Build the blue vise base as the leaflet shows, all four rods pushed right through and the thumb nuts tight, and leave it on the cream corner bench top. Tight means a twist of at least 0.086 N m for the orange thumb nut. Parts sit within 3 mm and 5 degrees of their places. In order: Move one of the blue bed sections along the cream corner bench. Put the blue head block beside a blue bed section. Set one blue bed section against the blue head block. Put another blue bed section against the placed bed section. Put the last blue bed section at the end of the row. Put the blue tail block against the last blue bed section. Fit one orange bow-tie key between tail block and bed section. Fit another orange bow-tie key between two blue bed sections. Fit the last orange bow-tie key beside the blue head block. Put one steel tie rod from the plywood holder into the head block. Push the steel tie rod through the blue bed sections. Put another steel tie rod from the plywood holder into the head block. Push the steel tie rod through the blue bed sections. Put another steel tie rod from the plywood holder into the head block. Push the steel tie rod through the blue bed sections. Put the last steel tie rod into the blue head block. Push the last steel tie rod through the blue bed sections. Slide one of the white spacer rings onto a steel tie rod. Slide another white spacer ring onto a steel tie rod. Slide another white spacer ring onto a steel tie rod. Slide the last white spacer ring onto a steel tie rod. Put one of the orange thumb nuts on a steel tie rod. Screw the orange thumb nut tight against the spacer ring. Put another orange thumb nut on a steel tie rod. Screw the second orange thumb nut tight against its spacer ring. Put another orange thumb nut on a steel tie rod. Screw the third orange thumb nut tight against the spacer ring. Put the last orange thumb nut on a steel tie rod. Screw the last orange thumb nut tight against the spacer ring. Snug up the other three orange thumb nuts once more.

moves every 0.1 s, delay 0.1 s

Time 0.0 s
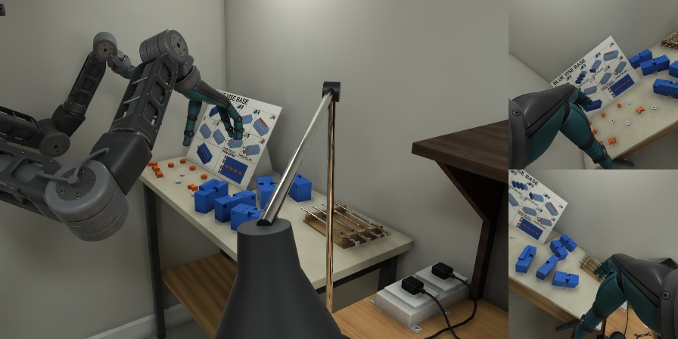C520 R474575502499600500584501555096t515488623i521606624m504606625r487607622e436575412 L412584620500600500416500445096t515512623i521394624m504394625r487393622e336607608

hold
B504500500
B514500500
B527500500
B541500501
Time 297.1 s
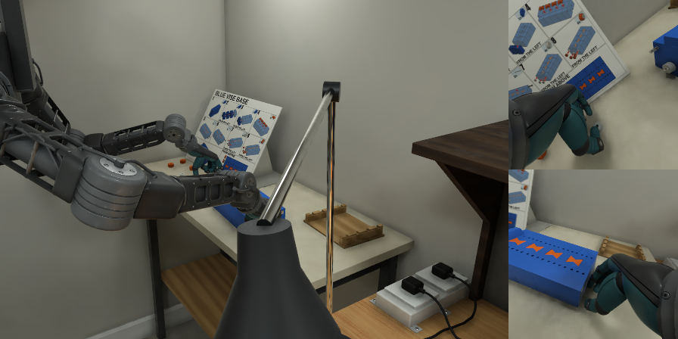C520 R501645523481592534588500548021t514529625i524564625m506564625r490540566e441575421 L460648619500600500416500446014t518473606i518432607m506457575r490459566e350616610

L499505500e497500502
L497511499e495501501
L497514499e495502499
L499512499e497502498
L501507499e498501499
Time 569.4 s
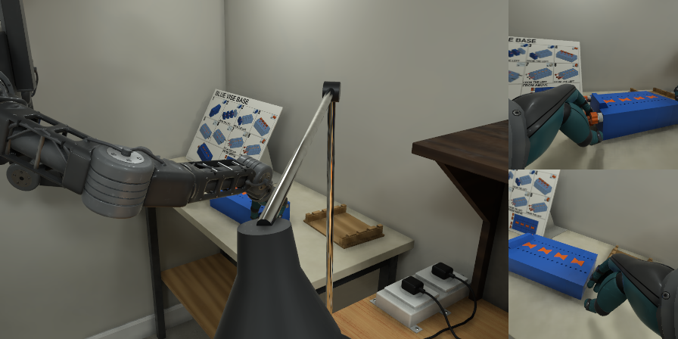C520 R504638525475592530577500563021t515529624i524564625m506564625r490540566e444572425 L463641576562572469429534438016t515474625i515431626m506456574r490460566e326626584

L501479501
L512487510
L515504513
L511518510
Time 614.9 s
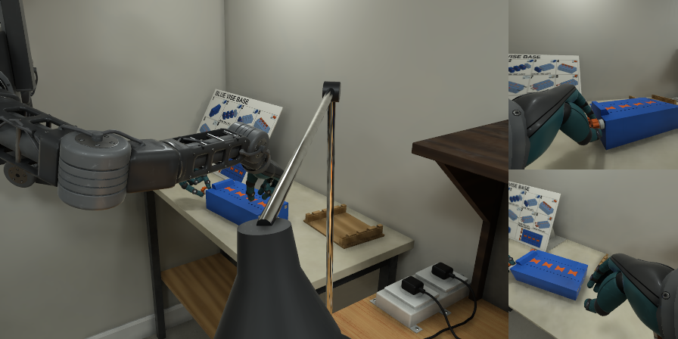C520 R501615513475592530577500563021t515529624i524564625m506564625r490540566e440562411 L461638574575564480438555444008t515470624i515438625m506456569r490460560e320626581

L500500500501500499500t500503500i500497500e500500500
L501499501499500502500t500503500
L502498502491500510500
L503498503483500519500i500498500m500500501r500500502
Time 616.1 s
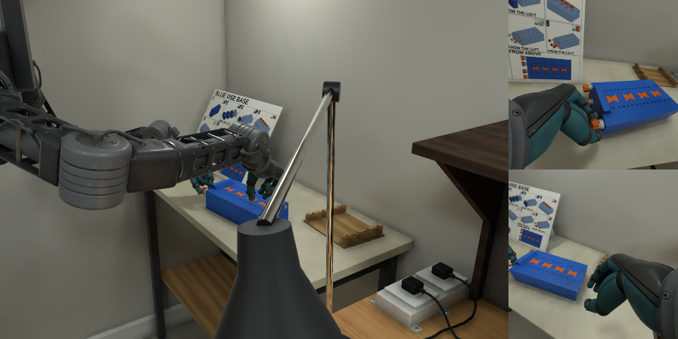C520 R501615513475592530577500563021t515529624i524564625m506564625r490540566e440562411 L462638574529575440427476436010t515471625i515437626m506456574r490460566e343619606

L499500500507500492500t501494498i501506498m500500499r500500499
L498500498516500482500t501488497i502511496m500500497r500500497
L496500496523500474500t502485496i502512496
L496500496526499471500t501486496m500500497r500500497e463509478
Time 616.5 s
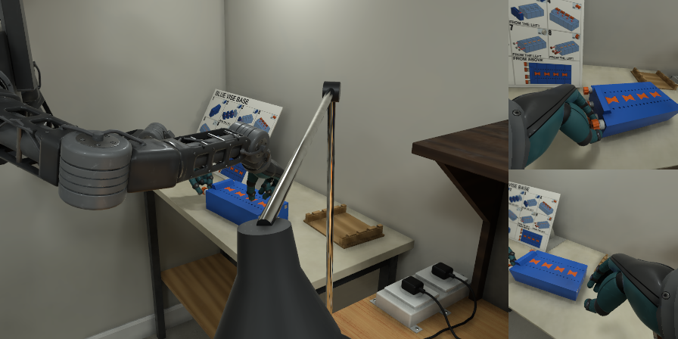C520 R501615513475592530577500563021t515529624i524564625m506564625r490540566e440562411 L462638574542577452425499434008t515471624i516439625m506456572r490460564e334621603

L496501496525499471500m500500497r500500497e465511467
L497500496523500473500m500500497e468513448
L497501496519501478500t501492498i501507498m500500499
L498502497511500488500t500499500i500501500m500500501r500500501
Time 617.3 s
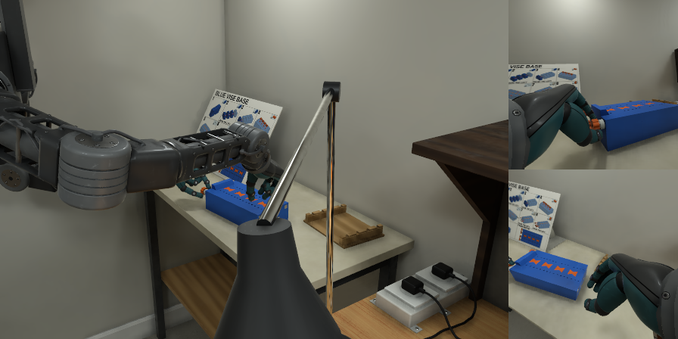C520 R501615514475592530577500563021t515529624i524564625m506564625r490540566e440562411 L461638574576563482439558445012t515473624i516437625m507456571r490460563e320626582

L503498504482500520500i500497500m500500501r500500501
L504498505478500526500m500500502r500500502
L504499503475500529500i499498500r500500502
L503500501474501529500t500499500
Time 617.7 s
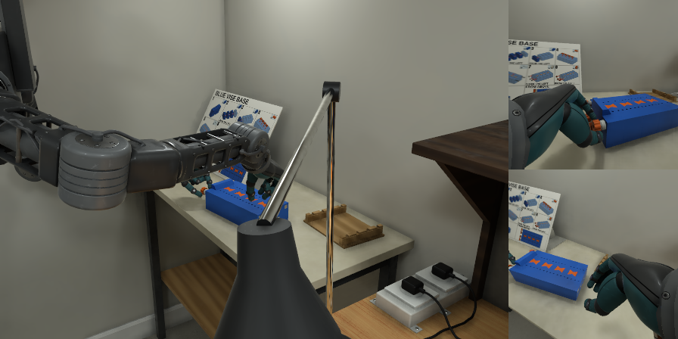C520 R501615514475592530577500563021t515529624i524564625m506564625r490540566e440562411 L462638575559574466429527435015t515475624i516434625m507456572r490460564e329622599

L503500502475501528500m500501501
L502500502483501519500
L501499500493501508500r500500501
hold
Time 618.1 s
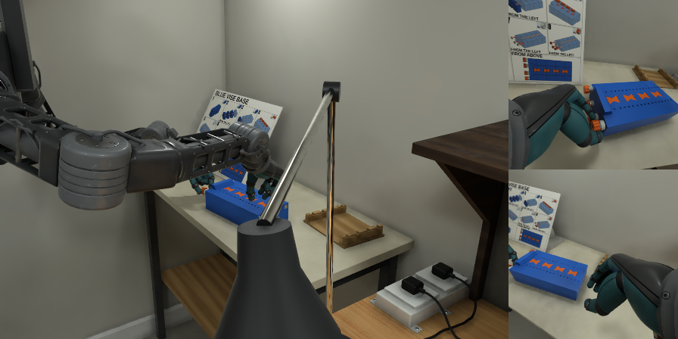C520 R502615514475592530577500563021t515529624i524564625m506564625r490540566e440562411 L462638574529574440427477436015t515474624i515433625m507457574r490460565e343619606

hold
Lm500500501
hold
hold
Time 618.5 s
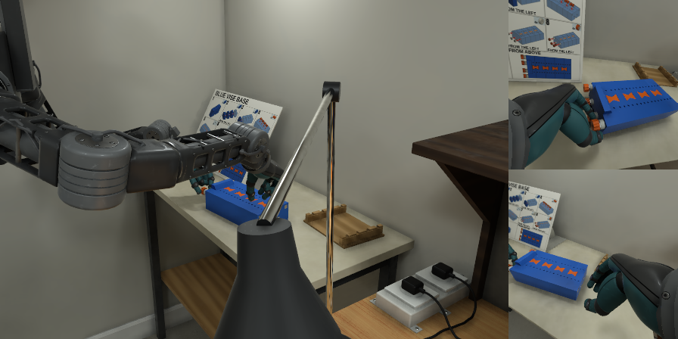C520 R501615513475592530577500563021t515529624i524564625m506564625r490540566e440562411 L462638574529575440427476436015t515474624i515433625m507457574r490460566e343619606

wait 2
L500499499500499500500t500498500i500502500
L499499499t500495500i500505500
L499500499500499499500t500495500i500505500
L499500500502499497500t500495500i501505500e496499502
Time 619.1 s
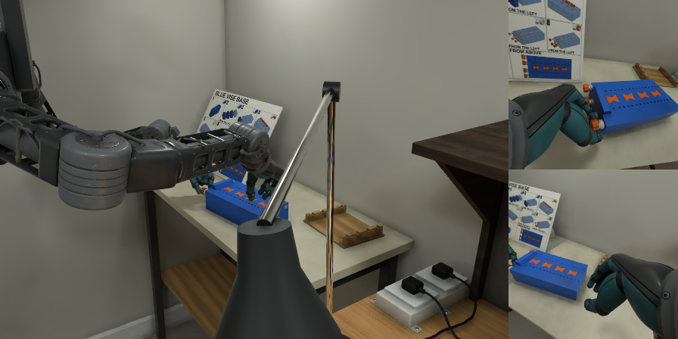C520 R501615513475592530577500563021t515529624i524564625m506564625r490540566e440562411 L462638574529575440428476435012t515472624i515435626m507457574r490460566e343619606

L499500499510500489500t500499500i500502500
L497500497520500479500t500495498i501506498m500500499r500500499
L496501496525500473500t501489497i501510497m500500497r500500497
L496501495526500471500t501486496i502512496
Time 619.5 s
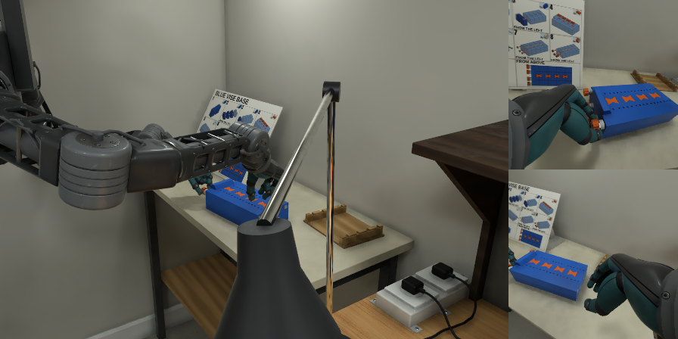C520 R501615514475592530577500563021t515529624i524564625m506564625r490540566e440562411 L462638574542577452426498433009t515471625i515438626m507457574r490460566e337620605

L497500496524500472500m500500497r500500497
L497501496522500474500r500500497e469513443
L497502497517500482500t500494499i500505499m500500499r500500499
L498501498508500492500t501500500i500499500m500500501r500500502
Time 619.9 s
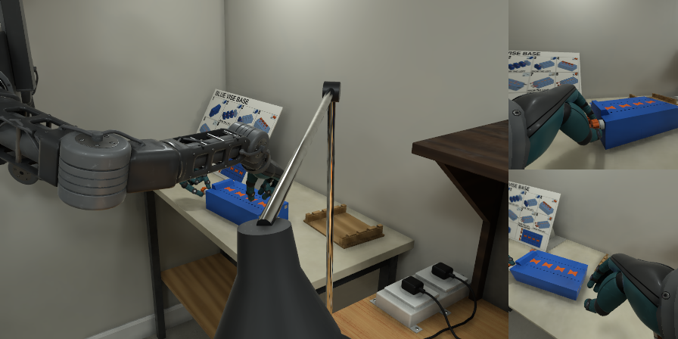C520 R501615514475592530577500563021t515529624i524564625m506564625r490540566e440562411 L461637574571566477436549441007t515470624i516439625m507456571r490459562e322625589

L500500500t500503500i500498500
L501500501t500505500i500497500
L502499501494500505500i500497500
L503498502486499514500t500501500i500497500m500500501e518492547
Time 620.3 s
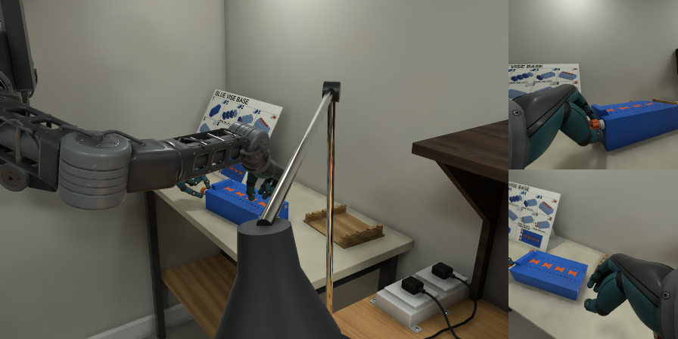C520 R501615514475592530577500563021t515529624i524564625m506564625r490540566e440562411 L461637574576563482440557445012t515473624i515436625m507456572r490459563e320626582

L503498505481500522500m500500502r500500501
L503500505477500527500i500498500r500500502
L503500502474501529500
L503500501474501529500
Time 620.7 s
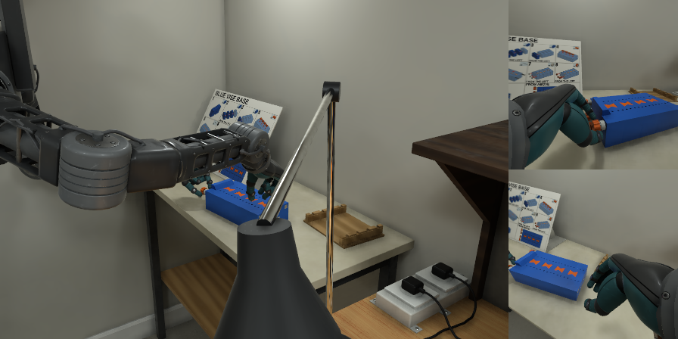C520 R501615514475592530577500563021t515529624i524564625m506564625r490540566e440562411 L462638574553575461428516433015t515474624i515433625m507456573r490460565e334621603

L503499503477501526500t500495500i500505500m499500501
L502499501486501515500
Lt500499500i500505500
Li500506500r501500501
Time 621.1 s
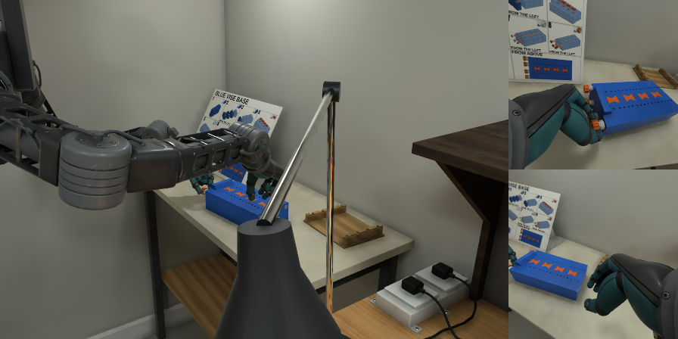C520 R502615514475592530577500563021t515529624i524564625m506564625r490540566e440562411 L462638574530574441428477435011t515472625i516436626m506456574r490459565e342618607

L499500500503500497500t500496499i500504499
L498500499512500488500t500490498i501508497m500500498r500500498
L497501497520499478500t501486496i502510496m500500497r500500497
L496501496524499473500m500500497r500500497
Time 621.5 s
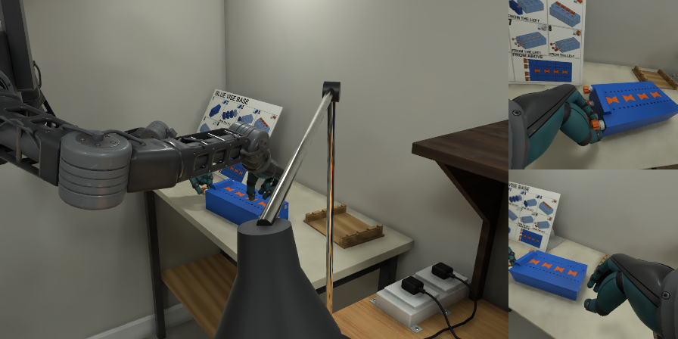C520 R501615514475592530577500563021t515529624i524564625m506564625r490540566e440562411 L462638574539577449426493433009t515471625i516439625m506456573r490459565e336620605

L496500496525500472500t501486496i501510497m500500497r500500497
L497500496524500473500i501511496m500500497r500500497
L497501497522500475500m500500497r500500497
L498502498516500482500t501493498i501506498m500500499r500500499
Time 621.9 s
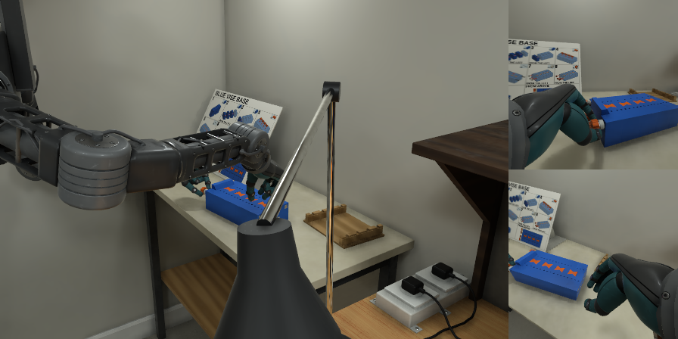C520 R501615513475592530577500563021t515529624i524564625m506564625r490540566e440562411 L461637574565571472432538437008t515470624i515439625m506456570r490459561e326623595

L499501498508500492500t501500500i500499500m500500502r500500502
L500500500t500502500i500498500
Lt500504500i500497500
L501499501495500505500
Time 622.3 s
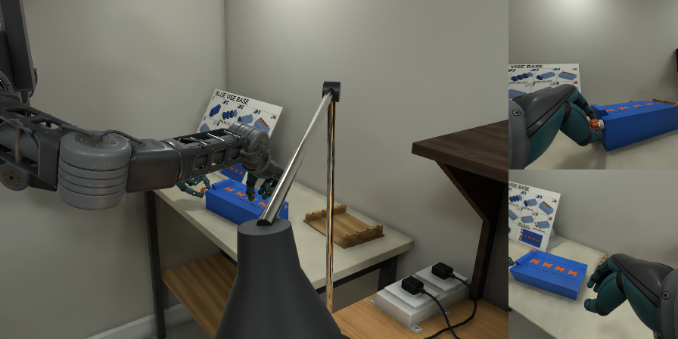C520 R501615514475592530577500563021t515529624i524564625m506564625r490540566e440562411 L461637574576563482440557445011t515472624i516437625m506456571r490459562e320625583

L502499502486500514500e516493544
L503498505480500521500t501500500i500498500m500500501r500500501
L504499505477500527500m500500502r500500502
L503500502474501530500r500500503
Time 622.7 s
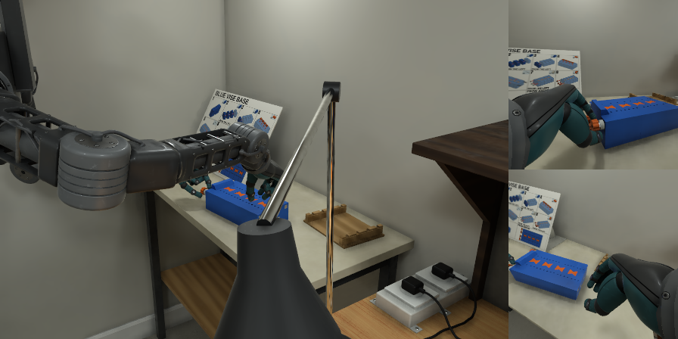C520 R501615514475592530577500563021t515529624i524564625m506564625r490540566e440562411 L462637574561572468430530435014t515474624i516434625m506456572r490459563e330622600

L503500501473501529500
L503500503477501526500t500495500i500503500m500501502r500500502
L502499501486501515500
Li500503500m500500501
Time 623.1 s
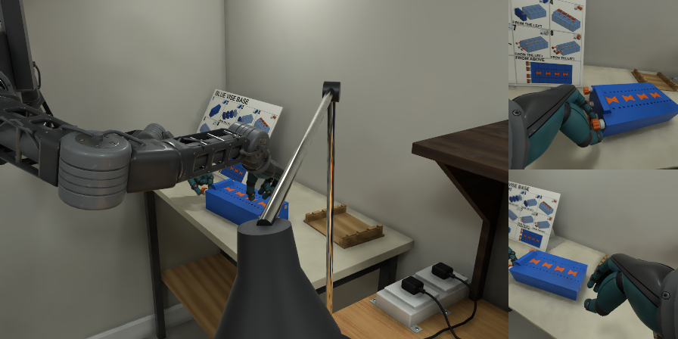C520 R501615514475592530577500563021t515529624i524564625m506564625r490540566e440562411 L462638574531575441428478434012t515472624i516435625m506457574r490459566e342618607

Lt500501500i500503500
L499500500503500497500t500498500i499501500
L499500499512499488500t501493498i501506498m500500498r500500498e484502499
L497501497521499478500t501487497i501510497m500500497r500500497
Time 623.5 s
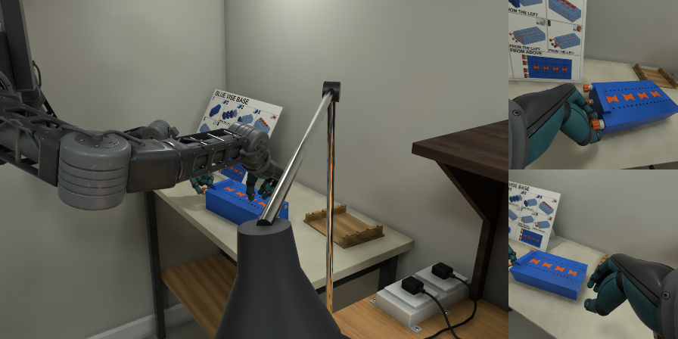C520 R501615513475592530577500563021t515529624i524564625m506564625r490540566e440562411 L462638574531575441427478435011t515472625i515436625m506456574r490459566e342618607

L495501496525500473500t501486496i501510497m500500497r500500497
L496501496525500472500i501511497m500500497r500500497
L497501496524500473500m500500497r500500497
L497501497522500476500m500500497r500500497e470513446
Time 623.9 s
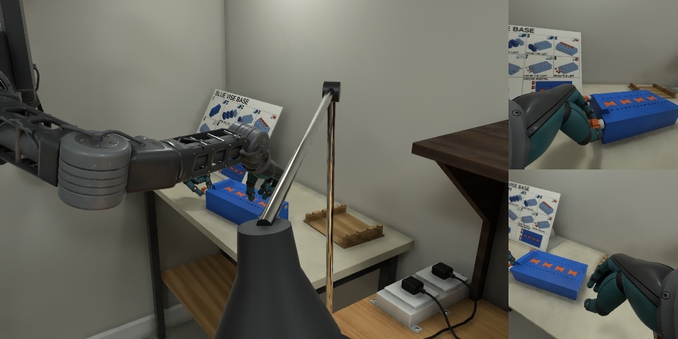C520 R501615513475592530577500563021t515529624i524564625m506564625r490540566e440562411 L461638574558574466429526435008t515469624i515437625m506456571r490459563e329622601

L498502498516500482500t501494498i501506498m500500499r500500499
L499502498508500491500t501500500i500499500m500500502r500500502
Lt500502500i500498500
L500500501t500503500i500498500
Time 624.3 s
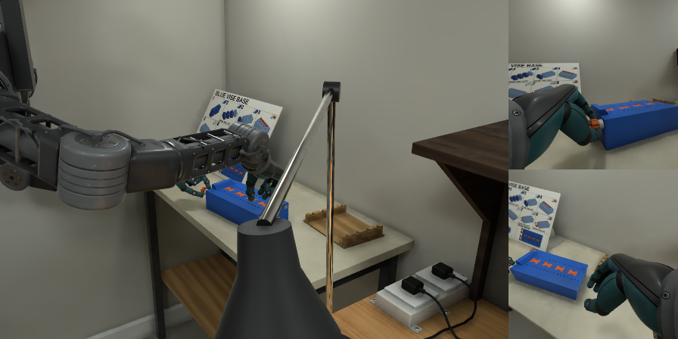C520 R501615513475592530577500563021t515529624i524564625m506564625r490540566e440562411 L461638573576563482440558445009t515470624i515435625m506456570r490459561e320625583

L501499501495500505500e506497522
L502498502486500514500
L503498505480500522500
L503499504477500526500t500501500m500500501r500500501e532487546
